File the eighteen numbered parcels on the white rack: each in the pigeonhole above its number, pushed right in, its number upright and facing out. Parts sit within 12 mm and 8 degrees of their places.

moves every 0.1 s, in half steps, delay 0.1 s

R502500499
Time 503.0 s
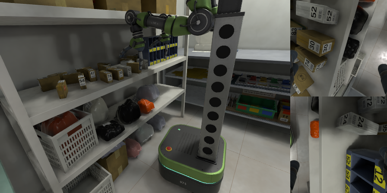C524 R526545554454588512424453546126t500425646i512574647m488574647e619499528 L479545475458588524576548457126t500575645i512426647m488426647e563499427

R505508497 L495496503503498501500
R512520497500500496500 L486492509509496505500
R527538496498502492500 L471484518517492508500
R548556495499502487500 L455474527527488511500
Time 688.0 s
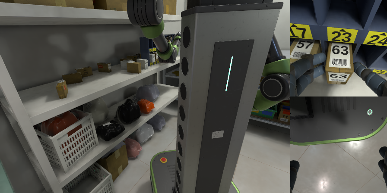C524 R615671422500600500488500599126t500425646i512574647m488574647e626558376 L547553606435557551562500579043t500531645i512471646m488471647e536542488

L538500464
L537498466
L532498475m500499500
L525502494t500501500
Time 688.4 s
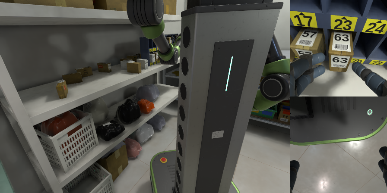C524 R615671422500600500488500599126t500425646i512574647m488574647e626558376 L552554602436557551562500578043t500530645i512469646m488471647e538544485

L525508515
L523510527
L516508533
L501504528
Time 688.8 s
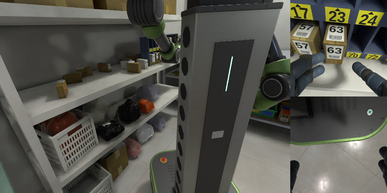C524 R615670422500600500488500599126t500425646i512574647m488574647e626558376 L557554601435557551562500579044t500531645i512469646m488470647e541541486

L487502525
L476500521
L475500519
L478498514i500500501
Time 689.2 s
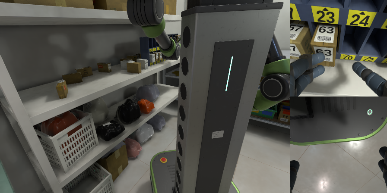C524 R615671422500600500488500599126t500425646i512574647m488574647e626558376 L557556607435557551562500579045t500531645i512469646m488470647e541536490

hold
L493498502500500500500
Li500501501
hold
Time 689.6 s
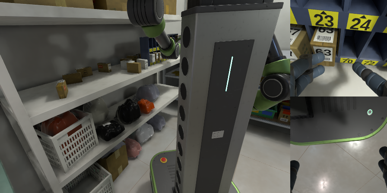C524 R615671422500600500488500599126t500425646i512574647m488574647e626558376 L555556608435557551562500579045t500531645i512469647m488470647e540536491

hold
L505498491t500504500i500496500m500496499
L515496480
L517494463i500495500m500497500
L509490448502500501500i500498500
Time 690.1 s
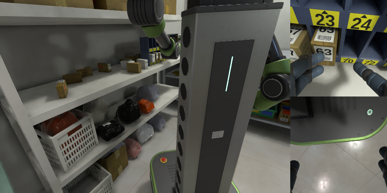C524 R615670422500600500488500599126t500425646i512574647m488574647e626558376 L555556608435557550561500579049t500534645i512468647m488468646e541536490

L487482428504500501500
L463476411505498504500
L435470400507498504500
L416468393507498504500
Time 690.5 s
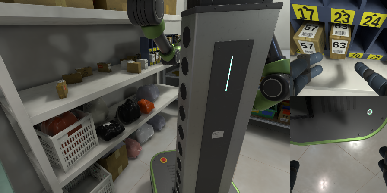C524 R615671422500600500488500599126t500425646i512574647m488574647e626558376 L555553597435556552562499579052t500535645i512466647m488466647e539546482

L402466391507498504500
L392466389507498504500
L387466392506496506500
L381470396506496506500
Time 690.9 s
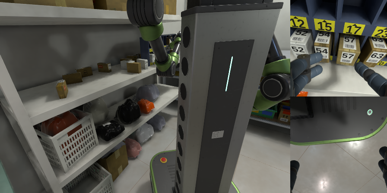C524 R615670422500600500488500599126t500425646i512574647m488574647e626558376 L540548580434552554562497579052t500535645i512466647m488466647e530560469

L377474403506494506500
L376482411504496506500
L377488422504494508500
L377494433502494507500
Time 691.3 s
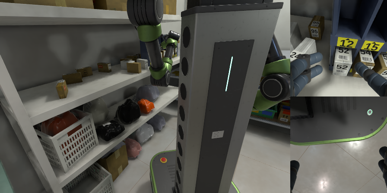C524 R615670422500600500488500599126t500425646i512574647m488574647e626558376 L520544563432548555561496579052t500535645i512466647m488466647e520570456

L372498442502492507500
L364502447502492507500
L355504453502490507500
L350506455502490507500
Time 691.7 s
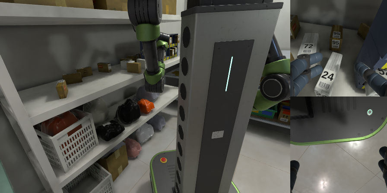C524 R615670422500600500488500599126t500425646i512574647m488574647e626558376 L499543553428545553558497581052t500535645i512466647m488466647e511575446

L347508460502490507500
L346512462502490507500
L345514464503488510500
L345514466503488510500
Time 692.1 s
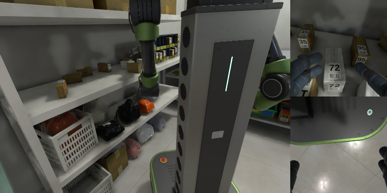C524 R615670422500600500488500599126t500425646i512574647m488574647e626558376 L473544546424542549554499584052t500535645i512466647m488466647e505577438

L348518467503488510500
L353520471504490508500
L372524478502490507500
L391526484502492505500
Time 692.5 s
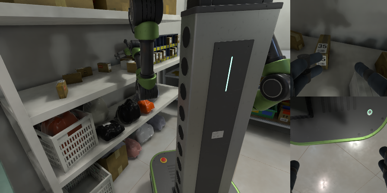C524 R615670422500600500488500599126t500425646i512574647m488574647e626558376 L447547540419537545548500588052t500535645i512466647m488466647e501578433

L422524493
L446520496501496503500
L471512499501498503500
L488504498
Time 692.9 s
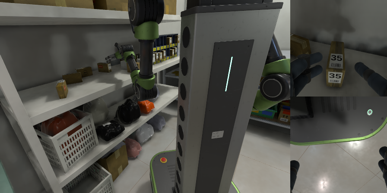C524 R615670422500600500488500599126t500425646i512574647m488574647e626558376 L433551539417535543545500589052t500535645i512466647m488466647e499578432

hold
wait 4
L502498501
hold
hold
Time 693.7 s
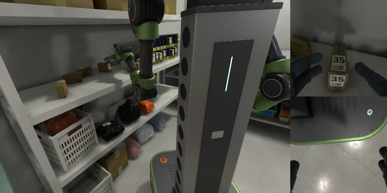C524 R615670422500600500488500599126t500425646i512574647m488574647e626558376 L430552538416534542545500589052t500535645i512466647m488466647e499578432

hold
L497514501
L493528502
L488544504
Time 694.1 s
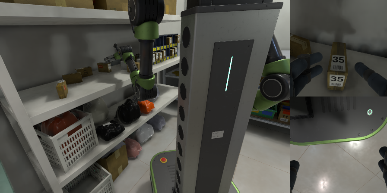C524 R615670422500600500488500599126t500425646i512574647m488574647e626558376 L430553539416534542545500589052t500535645i512466647m488466647e499578432

L488548504
L487546506
L490538505
L493524502
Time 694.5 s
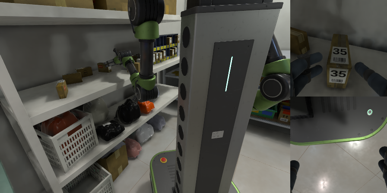C524 R615670422500600500488500599126t500425646i512574647m488574647e626558376 L428561540416534542545500590052t500535645i512466647m488466647e500578430

hold
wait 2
Lt500496500i500504500m500504500
Lt500495500i500505500m500505500
Li500505500m500505500
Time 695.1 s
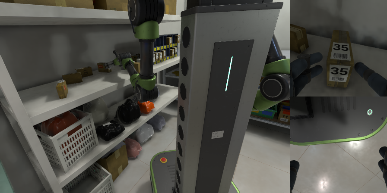C524 R615670422500600500488500599126t500425646i512574647m488574647e626558376 L427563540416534542545500589051t500535645i512466647m488467647e500578429

Lt500496500i500505500m500505500
Lt500496500i500505500m500505500
Lt500496500i500505500m500505500
Lt500496500i500505500m500505500
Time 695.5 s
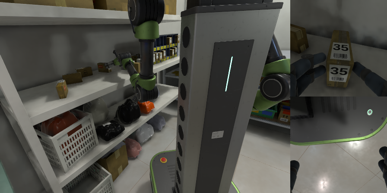C524 R615670422500600500488500599126t500425646i512574647m488574647e626558376 L427563540416534542545500589040t500529645i512472647m488473647e500578429

L500500500t500501500i500505500m500501500
Lt500497499i500502499m500503499
Lt500493498i500505498m500506498
Lt500487497i500507498m500508498
Lm500508498
Li500508498
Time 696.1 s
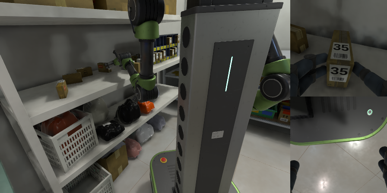C524 R615670422500600500488500599126t500425646i512574647m488574647e626558376 L427563540416534542545500589035t500527645i512475646m488475647e500578429

Lm500509498
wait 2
L503482499
L505462498
L515440493501496498500
L530428485499490497500
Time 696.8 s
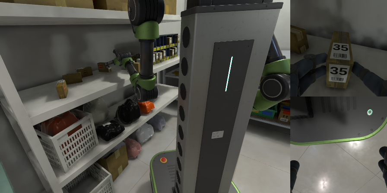C524 R615670422500600500488500599126t500425646i512574647m488574647e626558376 L427561540416534542545500589035t500527645i512475646m488475647e500578430

L560414474499484497500
L591406463499480497500
L617408455500478500500
L631412450499476502500
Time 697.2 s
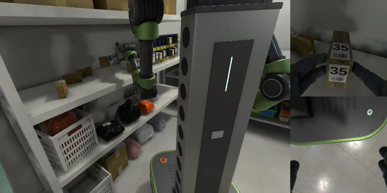C524 R615670422500600500488500599126t500425646i512574647m488574647e626558376 L433550537414535537540500592035t500527645i512475646m488475647e500578433

L636424449499478504500
L633434450499480504500
L621448455499482502500
L607458460499484502500
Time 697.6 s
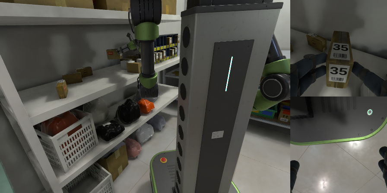C524 R615670422500600500488500599126t500425646i512574647m488574647e626558376 L458535528409534525527501596035t500527645i512475646m488475647e504577437

L582472469499488502500
L558482478499492502500
L532490488
L515494494
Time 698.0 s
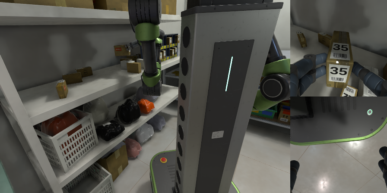C524 R615670422500600500488500599126t500425646i512574647m488574647e626558376 L473529522407534518519501598035t500527645i512475646m488475647e509576441

L503498497500498500500
hold
L500500500
hold
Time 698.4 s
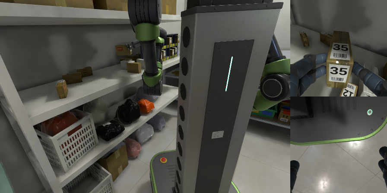C524 R615670422500600500488500599126t500425646i512574647m488574647e626558376 L475528521407534517518501598035t500527645i512475646m488475647e510576442

B501498500
B503493500
B507484500
B511475500
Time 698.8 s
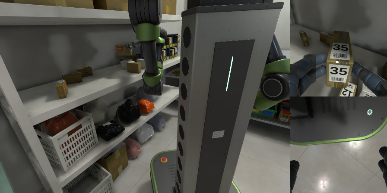C524 R616670422500600500488500599126t500425646i512574647m488574647e627558376 L476528522407534517518501598035t500527645i512475646m488475647e511576442

B515466500
B518458500
B521451500
B524446500
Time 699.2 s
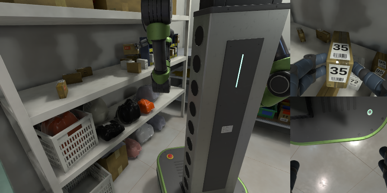C524 R630670430500600500488500599126t500425646i512574647m488574647e639558383 L490528530407534517518501598035t500527645i512475646m488475647e523576450

B526441499
B528437499
B529434500
B530433500
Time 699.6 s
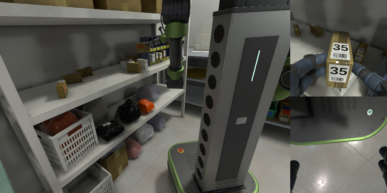C524 R653670444500600500488500599126t500425646i512574647m488574647e661558396 L513528544407534517518501598035t500527645i512475646m488475647e545576463

B529432500
B529433499
B528434500
B527438500
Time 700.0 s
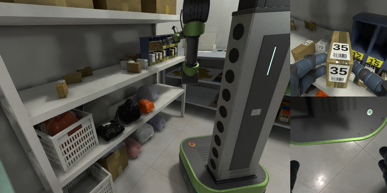C524 R676670458500600500488500599126t500425646i512574647m488574647e687558412 L536528558407534517518501598035t500527645i512475646m488475647e571576478

B525442500
B523448499
B521454499
B517461500
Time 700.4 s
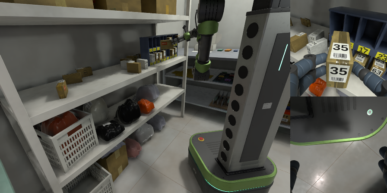C524 R701671472500600500488500599126t500425646i512574647m488574647e710558425 L562528573407533517518501598035t500527645i512475646m488475647e594576491

B514468500
B510477500
B506486500
hold
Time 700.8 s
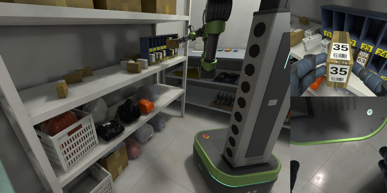C524 R713671479500600500489500599126t500425646i512574647m488574647e723558433 L573528579407533517518501598035t500527645i512475646m488475647e607576499

hold
hold
hold
hold
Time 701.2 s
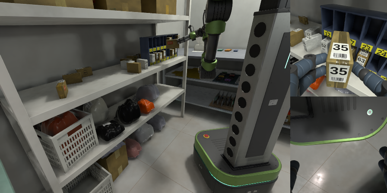C524 R713670479500600500488500599126t500425646i512574647m488574647e724558433 L573528579407534517518501598035t500527645i512475646m488475647e608576500

hold
hold
hold
L500498500
L509498511500504500500
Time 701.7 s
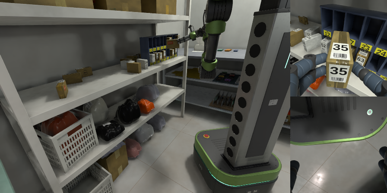C524 R713670479500600500488500599126t500425646i512574647m488574647e724558433 L573528579407534517518501598035t500527645i512475646m488475647e608576500

L520496528500510500500
L537492553501520498500
L552490577503528499500
L567486601503536499500
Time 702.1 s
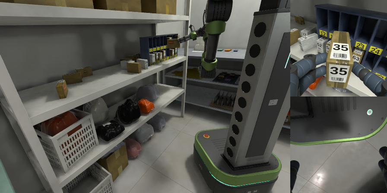C524 R713670479500600500488500599126t500425646i512574647m488574647e724558433 L576528583408534521523501597035t500527645i512475646m488475647e609575502

L578484619503542499500
L580484626501544498500
L572484624501542498500
L551488612500536500500
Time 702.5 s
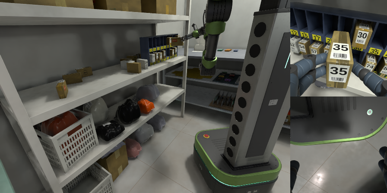C524 R713670479500600500488500599126t500425646i512574647m488574647e724558433 L587526600414534538541500591035t500527645i512475646m488475647e612572511

L529490596500530500500
L505494573502522501500
L494496551502516501500
L490496528
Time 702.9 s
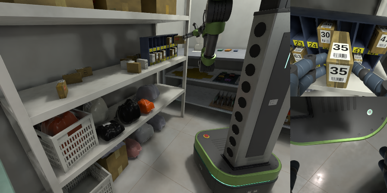C524 R713670479500600500488500599126t500425646i512574647m488574647e724558433 L595524620424535555559500581035t500527645i512475646m488475647e613568519

L494498511
L497498501500502500500
hold
hold
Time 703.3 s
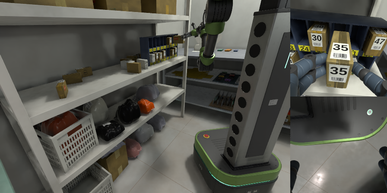C524 R713670479500600500488500599126t500425646i512574647m488574647e724558433 L594524624426534558562500579035t500527645i512475646m488475647e612568521

hold
hold
hold
L497498497
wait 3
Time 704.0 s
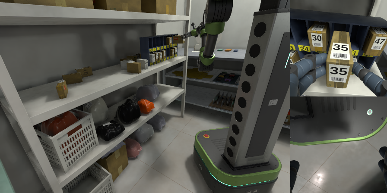C524 R713670479500600500488500599126t500425646i512574647m488574647e724558433 L594524624426534558562500578035t500527645i512475646m488475647e612568520

L490500505500498500500
L480500514
L469500523500496500500
L463500528
L461500529
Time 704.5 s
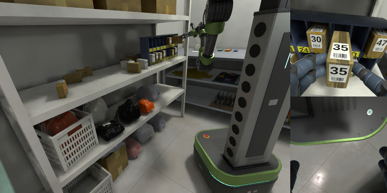C524 R713670479500600500488500599126t500425646i512574647m488574647e724558433 L592524626426534558561500579035t500527645i512475646m488475647e611567522

L461500529
L459502528
L458502530
L456504531
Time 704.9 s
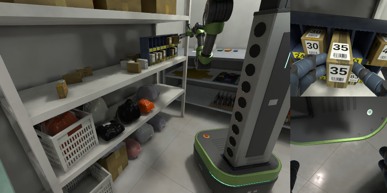C524 R713670479500600500488500599126t500425646i512574647m488574647e724558433 L585525631425534557561500580035t500527645i512475646m488475647e608566525

L456506531
L461508527
L469506523
L481502513
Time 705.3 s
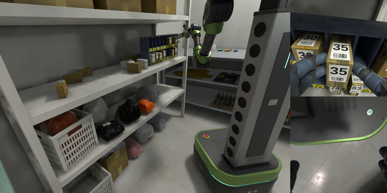C524 R713670479500600500488500599126t500425646i512574647m488574647e724558433 L578526636425534557561500580035t500527645i512475646m488475647e605564528

hold
L496502501
hold
hold
hold
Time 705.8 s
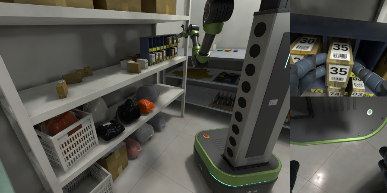C524 R713670479500600500488500599126t500425646i512574647m488574647e724558433 L575526639425534557561500579035t500527645i512475646m488475647e604564528

L499498497
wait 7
Lt500493498i500506498m500507498
Lt500498500i500502500m500502500
Lt500501500i500499500m500499500
Lt500502500i500498500m500497500
Lt500503500i500496500m500496500
hold
Lt500502500
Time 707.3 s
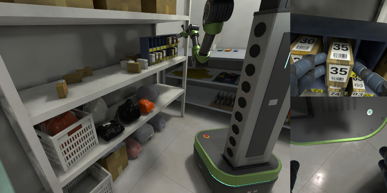C524 R713670479500600500488500599126t500425646i512574647m488574647e724558433 L575526639425534557561500579041t500530645i512473647m488472647e604564528

Lt500500499
L504498495t500499500
L515500488t500499500
L527502477i500499500m500499500
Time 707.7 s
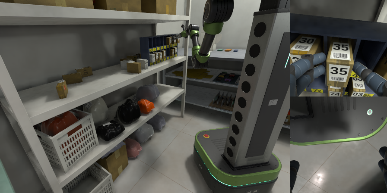C524 R713670479500600500488500599126t500425646i512574647m488574647e724558433 L575526639425534557561500580042t500530645i512471647m488471647e604564528

L533500471t500501500i500499500
L534500474
L532506492
L528510511500502500500
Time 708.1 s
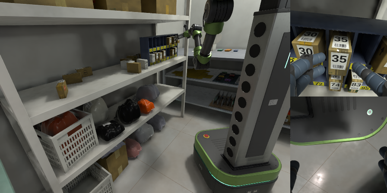C524 R713670479500600500488500599126t500425646i512574647m488574647e724558433 L580526635425534557561500579043t500531645i512470647m488470647e606565526

L523514525500504500500
L518512529
L502508526500504500500
L486502523
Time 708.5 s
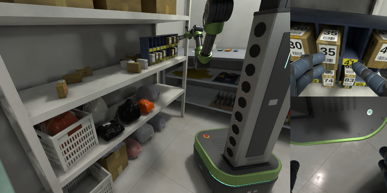C524 R713670479500600500488500599126t500425646i512574647m488574647e724558433 L584528638426534558562500579044t500531645i512470647m488470647e608565526

L476500521
L475498517
L484498511
hold
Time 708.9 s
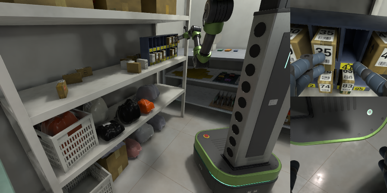C524 R713670479500600500488500599126t500425646i512574647m488574647e724558433 L582529643427534559563500578044t500531645i512471646m488470647e606564529

Li500498501
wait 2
L505500491t500504501i500494501m500496500
L515500480i500493501
L518500464497502497500i500493501
